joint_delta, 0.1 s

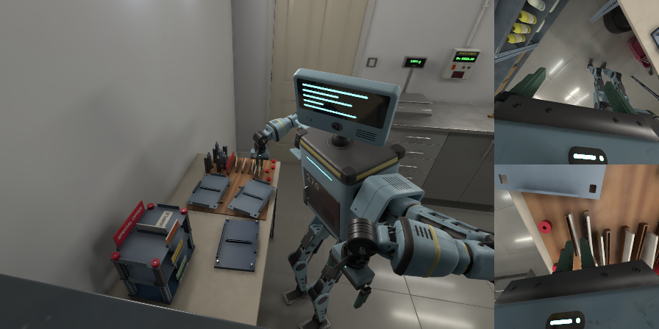R joints 107 128 -117 131 -108 74 -54, 139 -530 80, 0 0 -100, 87 -50 0, 14. L joints 24 109 3 131 114 -88 40, 286 392 317, 0 0 -100, 0 -100 0, 110. Torso joints 495. Base. Camera 694 672 1032, -30 -76 -58, -93 37 0

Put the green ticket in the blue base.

R499496487495492488502500 L499500500500500500500500
